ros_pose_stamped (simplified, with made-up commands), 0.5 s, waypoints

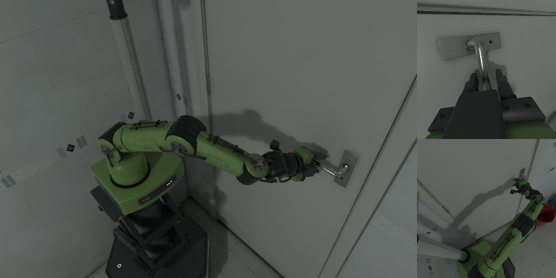R 524 414 1015, 17 85 -49, 0 -50 -87, 42. Camera 773 -236 1723, -56 47 -68, 68 73 -6
pose: {position: {x: 0.5242, y: 0.4142, z: 1.0148}, orientation: {x: -0.863, y: 0.046, z: -0.075, w: 0.498}}
gripper: {position: 0.0420}

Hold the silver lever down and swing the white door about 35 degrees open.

pose: {position: {x: 0.5240, y: 0.4146, z: 1.0145}, orientation: {x: -0.863, y: 0.046, z: -0.075, w: 0.498}}
gripper: {position: 0.0000}
